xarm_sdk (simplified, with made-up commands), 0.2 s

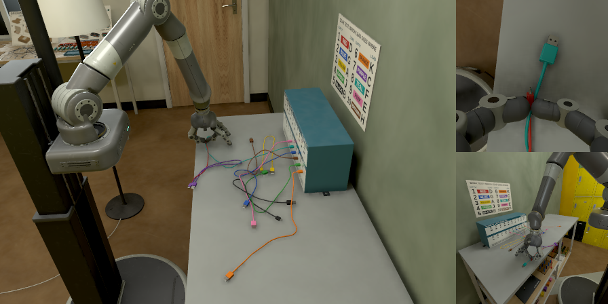R 415 386 25, 0 21 -98, 99 11 2, 1, tips 0 -14 158, 30 107 170, 0 9 160, -30 104 171. Base. Camera 510 -1015 893, 0 83 -55, 100 -4 -5
arm.set_servo_cartesian([415.2, 386.1, 25.2, 178.9, -11.9, 96.3])
arm.set_gripper_position(3)
arm.move_thumb(0.0, -14.4, 158.4)
arm.move_index(30.3, 107.0, 170.3)
arm.move_middle(0.0, 9.5, 160.3)
arm.move_ring(-30.3, 103.8, 171.5)
base.move(0.0, 0.0, 0.0)

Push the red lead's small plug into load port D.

arm.set_servo_cartesian([421.4, 416.8, 24.1, 178.6, -11.8, 89.4])
arm.set_gripper_position(1)
arm.move_thumb(0.0, -8.0, 154.8)
arm.move_index(30.3, 101.3, 173.4)
arm.move_middle(0.0, 0.0, 154.8)
arm.move_ring(-30.3, 97.8, 175.0)
base.move(0.2, 0.0, 0.0)
